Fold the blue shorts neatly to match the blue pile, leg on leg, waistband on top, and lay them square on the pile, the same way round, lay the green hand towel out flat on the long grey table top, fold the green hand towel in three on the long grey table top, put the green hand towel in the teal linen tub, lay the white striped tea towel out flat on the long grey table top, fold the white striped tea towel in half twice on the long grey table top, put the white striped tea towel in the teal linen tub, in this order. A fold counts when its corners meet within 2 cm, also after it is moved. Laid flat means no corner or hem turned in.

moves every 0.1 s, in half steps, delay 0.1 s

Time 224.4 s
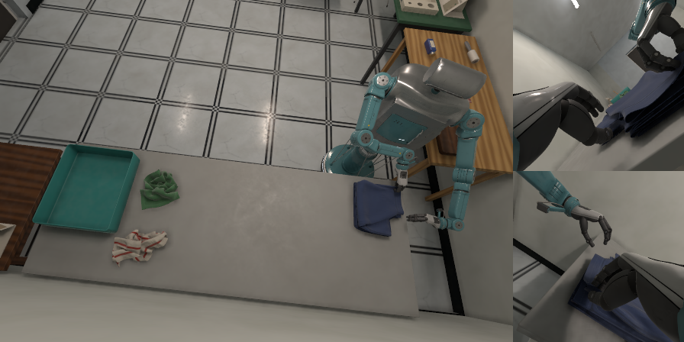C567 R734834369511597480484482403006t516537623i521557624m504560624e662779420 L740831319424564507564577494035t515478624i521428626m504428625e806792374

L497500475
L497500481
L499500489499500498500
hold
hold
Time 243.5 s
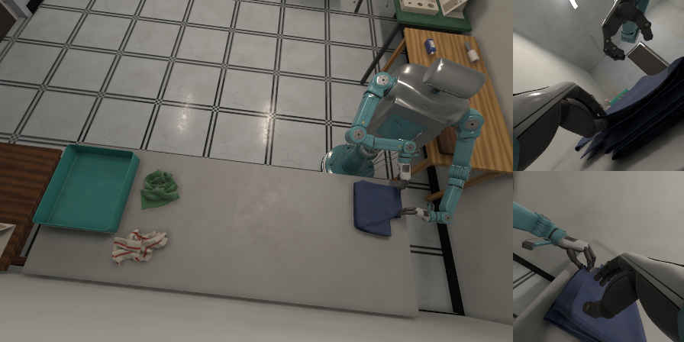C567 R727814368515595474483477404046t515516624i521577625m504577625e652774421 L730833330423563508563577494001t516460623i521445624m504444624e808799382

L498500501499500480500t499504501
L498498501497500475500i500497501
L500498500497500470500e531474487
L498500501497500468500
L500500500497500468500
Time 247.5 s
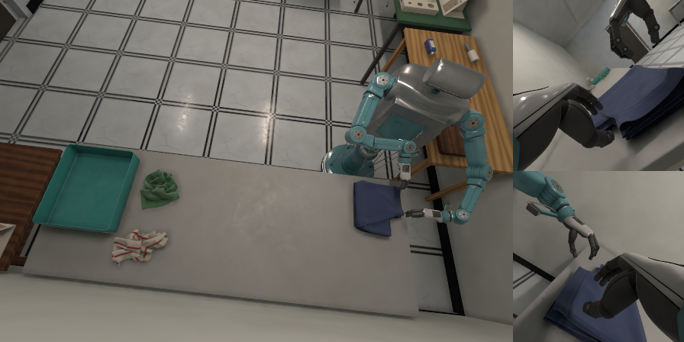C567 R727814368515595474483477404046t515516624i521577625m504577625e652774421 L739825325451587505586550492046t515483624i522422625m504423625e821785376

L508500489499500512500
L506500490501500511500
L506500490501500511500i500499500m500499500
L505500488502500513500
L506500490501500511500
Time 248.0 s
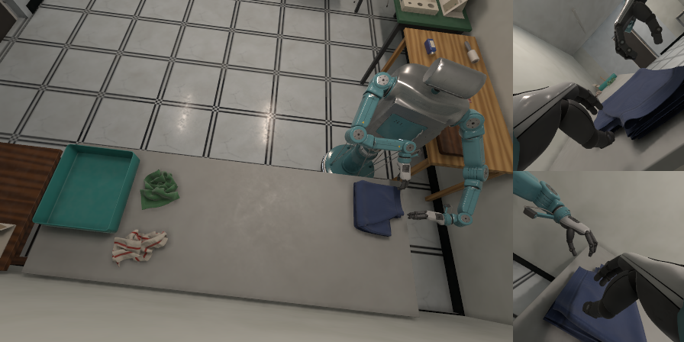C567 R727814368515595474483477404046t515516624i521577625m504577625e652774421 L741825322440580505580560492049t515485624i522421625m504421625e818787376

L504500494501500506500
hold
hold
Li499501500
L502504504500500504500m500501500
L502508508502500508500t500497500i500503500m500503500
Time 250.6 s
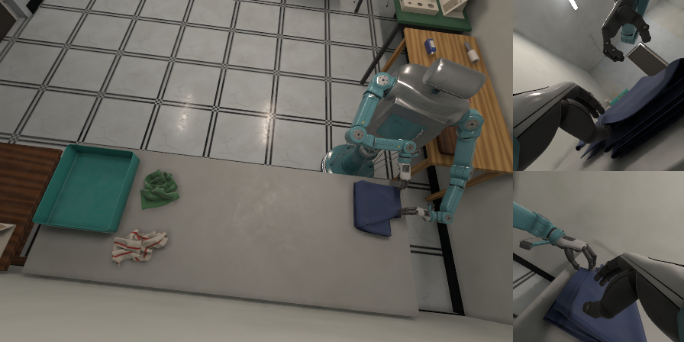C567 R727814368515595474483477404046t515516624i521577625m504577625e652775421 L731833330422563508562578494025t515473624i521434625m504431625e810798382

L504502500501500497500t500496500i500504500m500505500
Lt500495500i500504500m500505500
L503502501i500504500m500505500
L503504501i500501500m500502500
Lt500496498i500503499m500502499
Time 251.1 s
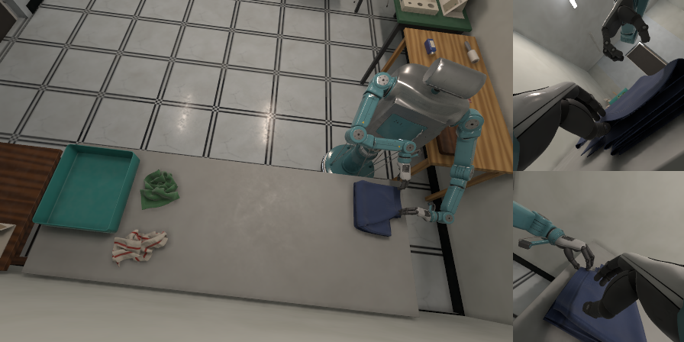C567 R727814368515595474483477404046t515516624i521577625m504577625e652775421 L732834330423564508563577494014t516468625i521439625m504438625e810798382

L502500499t500493498i500504499m500502499
hold
hold
hold
Li500501500m500501500
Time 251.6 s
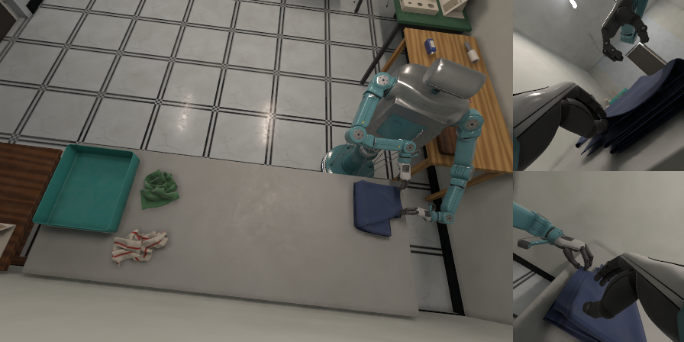C567 R727815368515595474483477404046t515516624i521577625m504577625e652775421 L733834330423564508563577494002t516460623i521445624m504442624e810798382

hold
Lt500499500
Li500501500m500501500
Lt500498500
Li500502500m500501500
Lm500501500
Lt500498499m500501500
Li500503499m500501500
Lm500501500
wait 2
L497498499
L496496500
L496496500
L495496498
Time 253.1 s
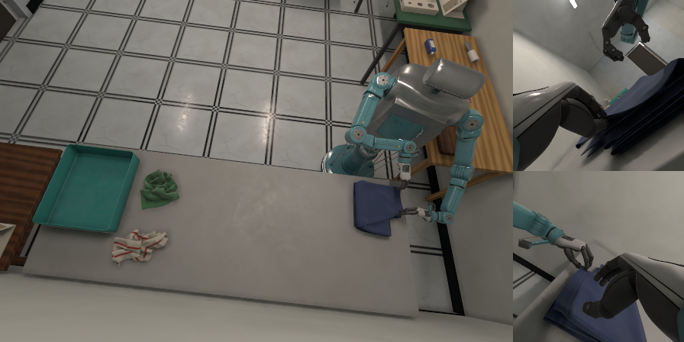C567 R727814368515595474483477404046t515516624i521577625m504577625e652775421 L732834330423564508563577494000t516460623i521446625m504445624e810798382

L490496498
L488498499
L488498499
L488498499
L487500500
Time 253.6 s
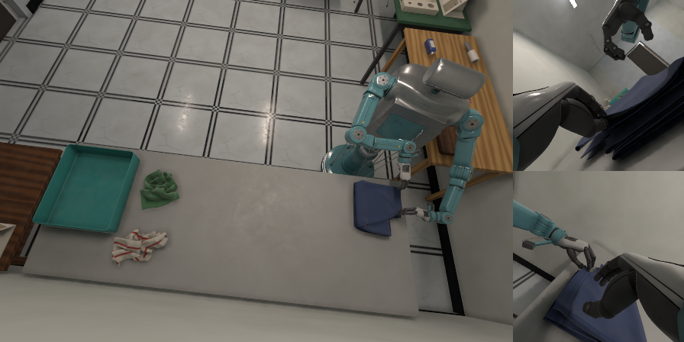C567 R727814368515595474483477404046t515516624i521577625m504577625e652775421 L730833330423564508563577494000t516460623i521446625m504445624e809798381

L487500500
L489500501
L491500500
L493500499
L496500500
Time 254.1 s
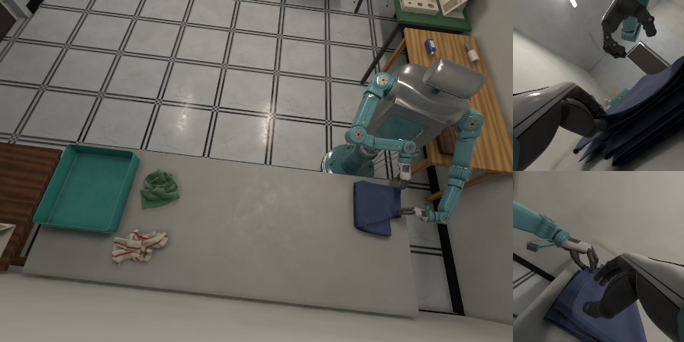C567 R727814368515595474483477404046t515516624i521577625m504577625e652775421 L727833330423564508563577494000t516460623i521446625m504445624e807798381

hold
L498500501
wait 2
L500502500
L500504500
L500504500
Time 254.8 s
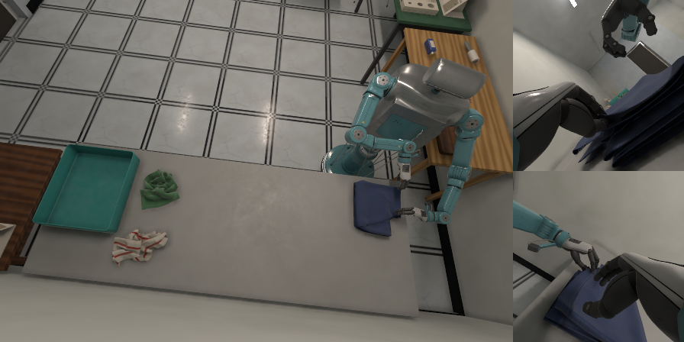C567 R727814368515595474483477404046t515516624i521577625m504577625e652775421 L727833330423564508563577494000t516460623i521446625m504445624e807798381

L502506499
L502506499
L499506498
L499506498
L500508500
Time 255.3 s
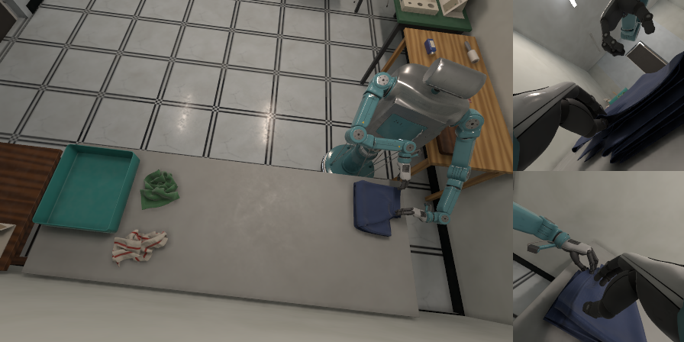C567 R727814368515595474483477404046t515516624i521577625m504577625e652775421 L727834330423563508563577494000t516460623i521446625m504445624e806798380

L502508499
L502506499
L502506499
L500506500
L500506500t500498500
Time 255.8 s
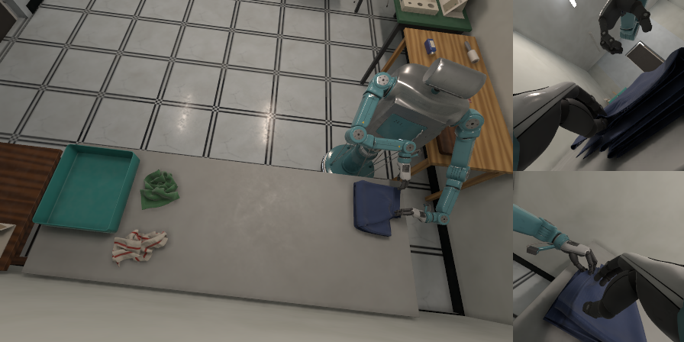C567 R727814368515595474483477404046t515516624i521577625m504577625e652775421 L727836330423563508563577494000t516459623i521446625m504445624e805798380

L501508497
L501508497
L498500501t500499500
L498498501m500501500
hold
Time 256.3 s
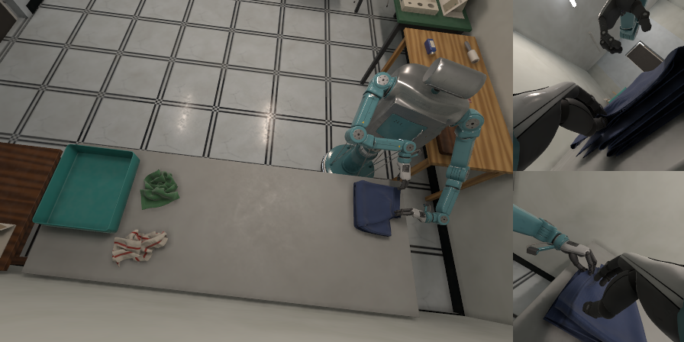C567 R727814368515595474483477404046t515516624i521577625m504577625e652775421 L727836329423563508563577494000t516457623i521444625m504445624e804798380

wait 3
L500500500
L504502500
L508504498
L511502499
L511502499
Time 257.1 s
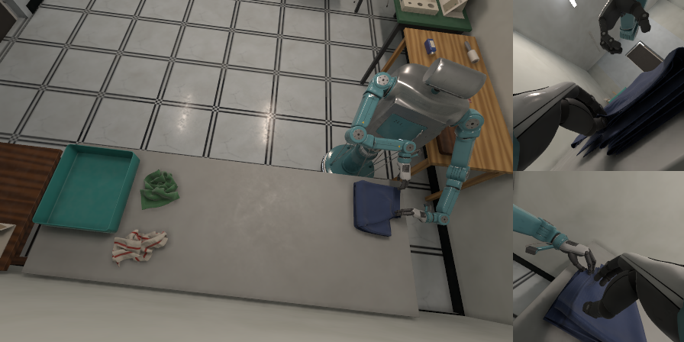C567 R727814368515595474483477404046t515516624i521577625m504577625e652775421 L728836329423563508563577494000t516457623i521444625m504445625e805798380

L511504499
L511502499
L511502499t500499500
L511504499
L511504499
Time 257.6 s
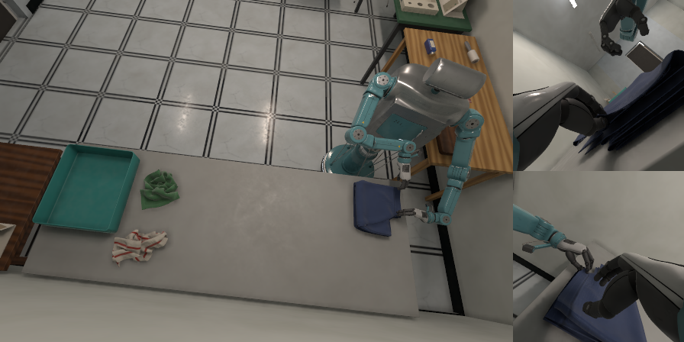C567 R727814368515595474483477404046t515516624i521577625m504577625e652775421 L730836329423563508563577494000t516457623i521444625m504445625e806798380

L508502498i499505499
hold
L502502499m500501500
hold
Lt500498499i500505498m500502499
L500500500499500498500
L500496500498500492500t500501500i500503499m500500499
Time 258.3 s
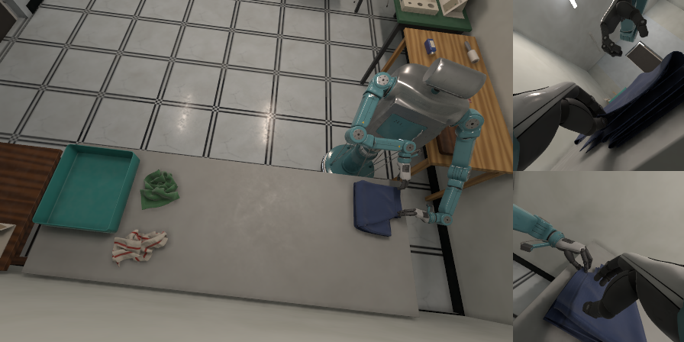C567 R727814368515595474483477404046t515516624i521577625m504577625e652775421 L732836329423563508563577494000t516457623i521444626m504445625e806798380

L501494502498500483500t500505501i500499499m500497500
L499490503498500479500t500507502i500498500m500496501
L499490503497500475500t500509502i500495500m500495501
L500492500496500473500t500509501
L502494499497500472500t500509500i500496500m500496500
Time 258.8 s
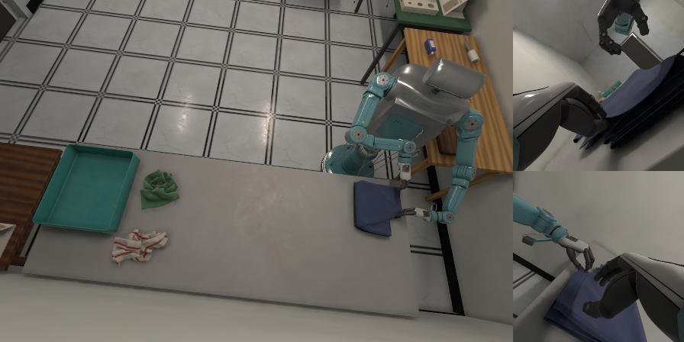C567 R727814368515595474483477404046t515516624i521577625m504577625e652775421 L732835329434574507574567493006t515463624i521442625m504442625e813796380

L502496499498500474500t499509500i500496500m500496500
L504496500497500481500t499508500m500496500
L506496499498500487500t500507500i500496500m500496500
L509498500500500496500t500503500i500495500m500495500
L513498500501500506500i500495500m500495500
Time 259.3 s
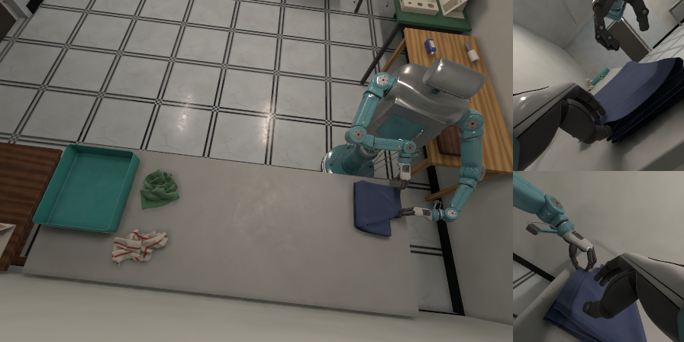C567 R727814368515595474483477404046t515516624i521577625m504577625e652775421 L734834329450586505586550491024t515475624i521436625m504436625e818790378

L517496498501500515500t500501500i500495500m500495500
L517494498503500519500t500502500i500496500m500496500
L513494498503500519500t500503500i500496500m500496500
L505492493501500515500t500504500i500496500m500496500
L500488487501500511500t500504500i500496500m500496500
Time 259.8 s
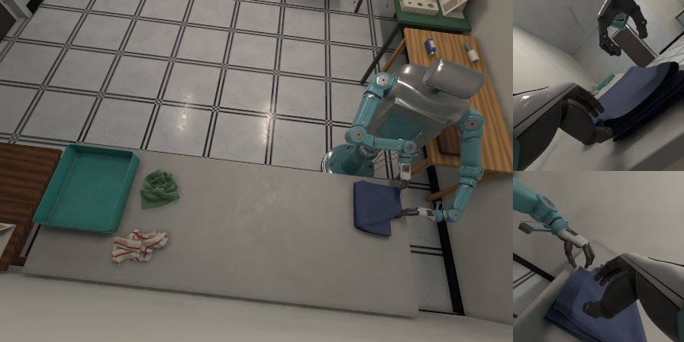C567 R727814368515595474483477404046t515516624i521577625m504577625e652775421 L737833329440580506579560492034t515478624i521429625m504429625e818792380

L494486479500502509500t500505500i500495500m500496500
L489486474501500506500m500497500
L486486471500500504500t500505500i500496500m500496500
L481490476i500497500
L475496481499500498500t500505500i500495500m500495500
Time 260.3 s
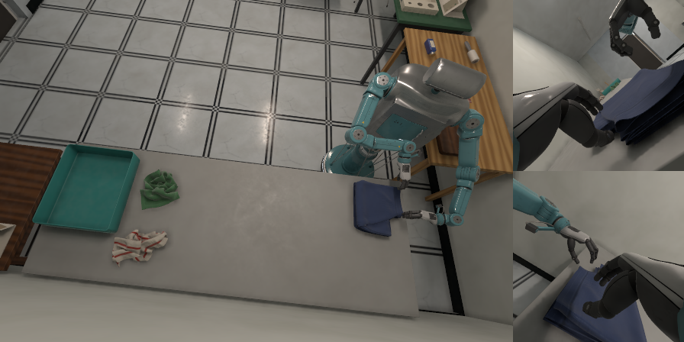C567 R727814368515595474483477404046t515516624i521577625m504577625e652775421 L735829323434575506574566492046t515484624i521423625m504423625e812792377

L470498488499500494500i500497500
L469498491500500491500t501504500i500496500m500496500e486488485
L471498496498500492500i500497500m500497500e489490487
L477500498499498494500
L485500501500500496500t500501500
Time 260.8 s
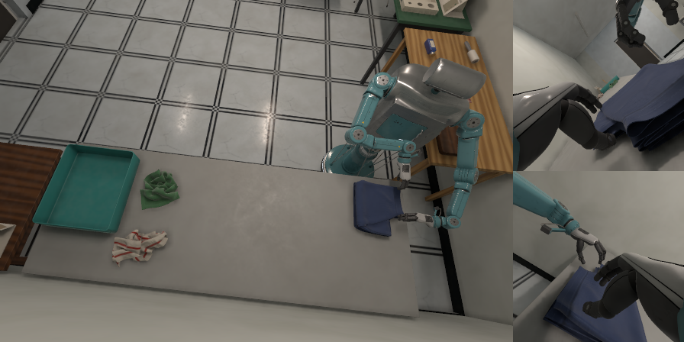C567 R727815368515595474483477404046t515516624i521577625m504577625e652775421 L728829320438578506578563492057t515489624i521417625m504417625e806790373

L491500500
L497500499
hold
hold
L498500501
L494500501
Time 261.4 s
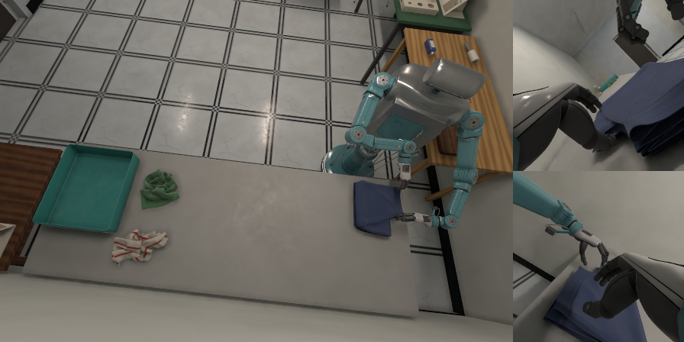C567 R727814368515595474483477404046t515516624i521577625m504577625e652774421 L726829320439579506579561492059t515490624i521416625m504416625e805790372

L488502504
L487502504
L485502505501498502500
L486500507
L488500512
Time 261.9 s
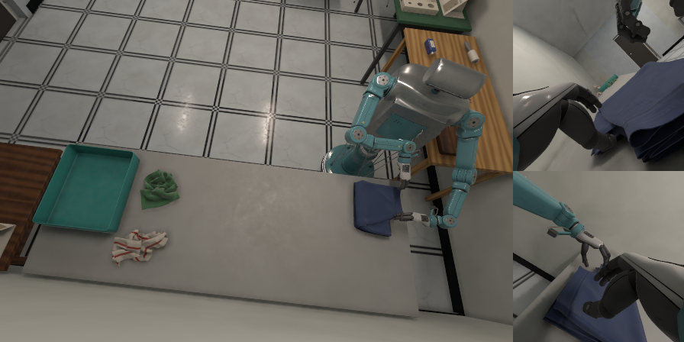C567 R727815368515595474483477404046t515516624i521577625m504577625e652774421 L723829321439579506579561492059t515490624i521416625m504416625e804791373

L492500515
L497502517
L500500518
L500500518
L500500518
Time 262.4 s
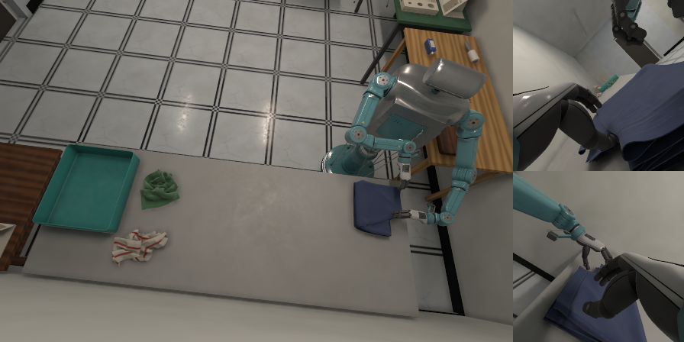C567 R727814368515595474483477404046t515516624i521577625m504577625e652774421 L721829324439579506578562492059t515490624i521416625m504416625e807792375

L502500517
L501500515
L502500513
L502502508t500501500
hold
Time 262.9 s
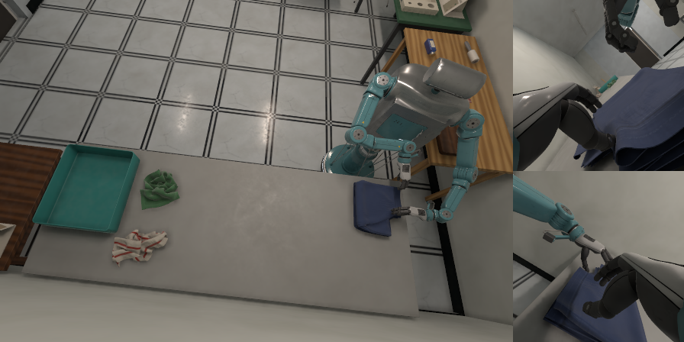C567 R727814368515595474483477404046t515516624i521577625m504577625e652774421 L721829329439579506578562492059t515490624i521416625m504416625e810793377

L501500502
hold
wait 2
L498502501
L498504501
L500506500
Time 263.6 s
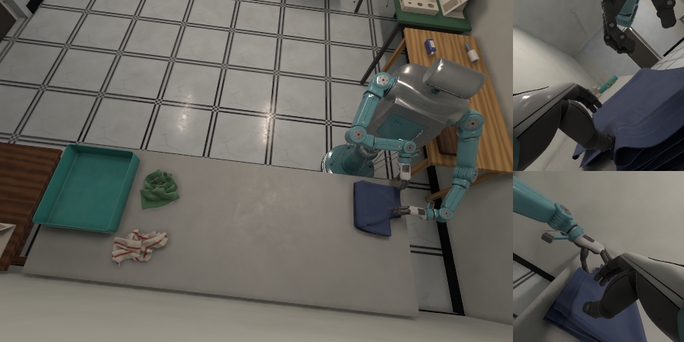C567 R727815368515595474483477404046t515516624i521577625m504577625e652774421 L722829330439579506578562492059t515490624i521416625m504416625e811794378

L500508500
L500508500
L500508500
L500508500t501502500
L498508501t501502501
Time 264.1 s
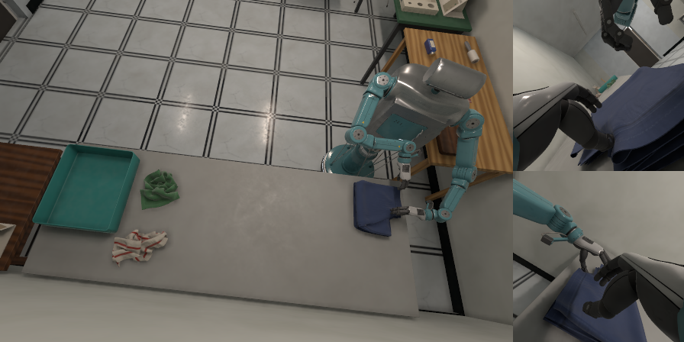C567 R727814368515595474483477404046t515516624i521577625m504577625e652774421 L721831330439579506578562492059t515490624i521416625m504416625e810794378

L498508501
L500500500
Lt501503500
Lt502504500
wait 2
Lt501504499
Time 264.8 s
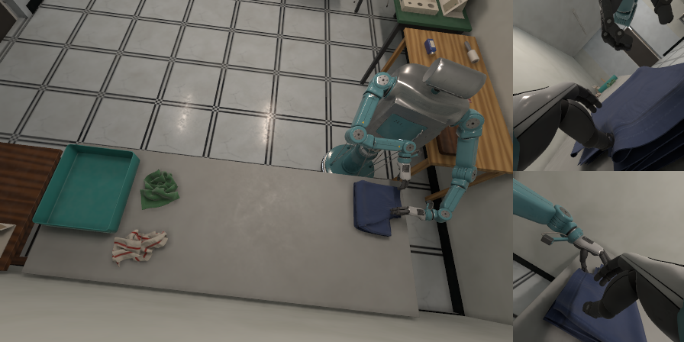C567 R727815368515595474483477404046t515516624i521577625m504577625e652775421 L721831329439579506578562492059t515490625i521416625m504416625e810794378

hold
L503502501
L504504500
L509504500
L509502500
L508502498t501505500
L508504498
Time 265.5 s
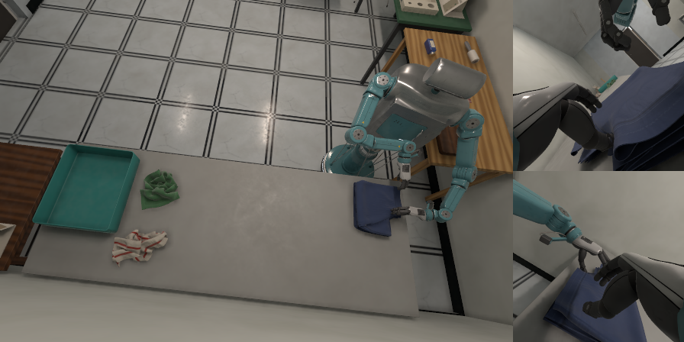C567 R727814368515595474483477404046t515516624i521577625m504577625e652774421 L722831329439579506578562492058t515489624i521416625m504416625e810794378

L508504498
L508502498
L508502498t500507500
L510504497t500507501
L510504497
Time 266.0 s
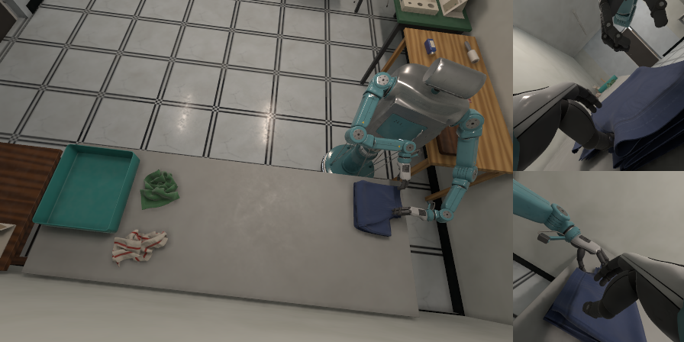C567 R727814368515595474483477404046t515516624i521577625m504577625e652774421 L724832329439579506578562492058t516489624i521416625m504416625e811794378

L511502499t499508500
L509502500t499509500
L508504498t499510499
hold
Lt499511499
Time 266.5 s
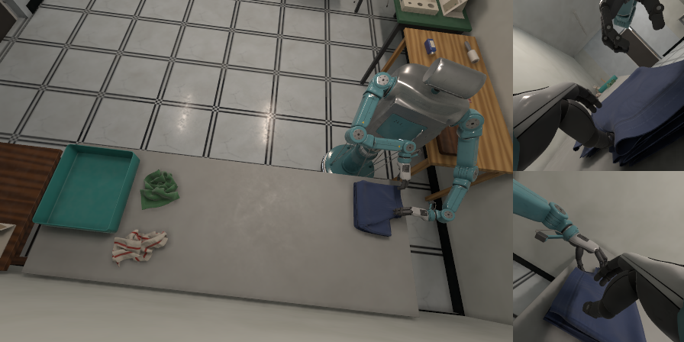C567 R727814368515595474483477404046t515516624i521577625m504577625e652774421 L726832329438579506578562493057t516488625i521416625m504416625e812794378

hold
Lt498512500
L502500499
L501498497
L502496495t498511499
L503494487
